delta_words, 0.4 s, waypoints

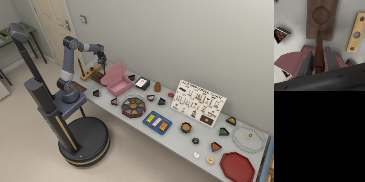R -393 1235 1512, 1 100 0, 24 0 97, 29. Base. Camera 1476, -3 73 68, 100 4 0

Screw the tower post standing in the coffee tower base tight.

R right 0 ccw 47
